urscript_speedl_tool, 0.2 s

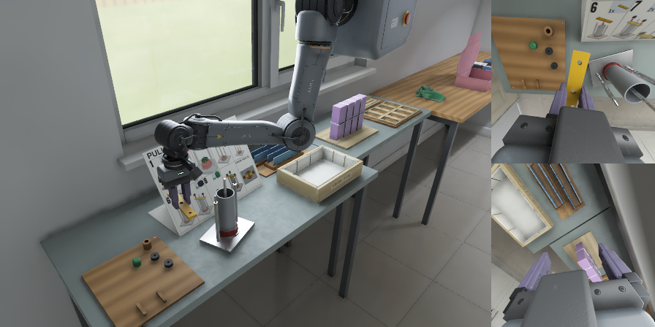R 290 455 1515, 0 100 0, -36 0 93, 94. L -195 603 819, 0 100 0, 83 0 57, 25. Base. Camera 799, -1 51 86, 100 2 0

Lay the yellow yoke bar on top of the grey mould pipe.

speedl(in_tool([0.000, 0.000, 0.000, 0.00, 0.00, 0.00]), a=5) # right
rq_move(0) # right
speedl(in_tool([0.101, 0.187, -0.067, 0.03, 0.00, 2.11]), a=5) # left
rq_move(219) # left
set_base([0.000, 0.000, 0.00])
